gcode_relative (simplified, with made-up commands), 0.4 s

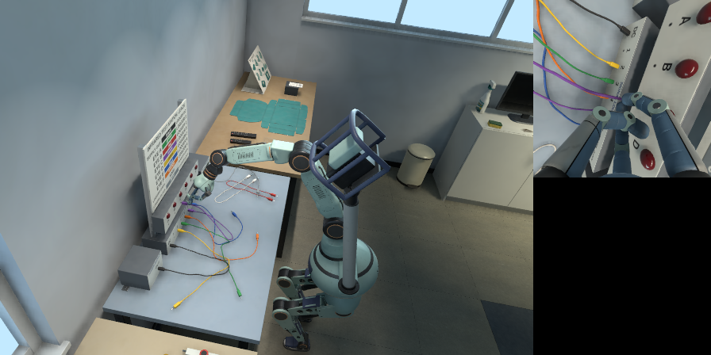R 621 60 165, 44 32 -84, 90 -17 40, 13, tips 0 27 107, 7 4 146, -8 4 147. Base. Camera 212 1174 1236, 6 -79 -61, -98 -16 10

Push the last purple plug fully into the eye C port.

G91 G1 X10.8 Y-1.0 Z1.3 A0.0 B0.0 C0.0 S12.6
M100 (thumb) 0.0 -0.1 -2.2
M100 (index) -1.1 0.6 0.6
M100 (middle) 1.8 0.9 0.7
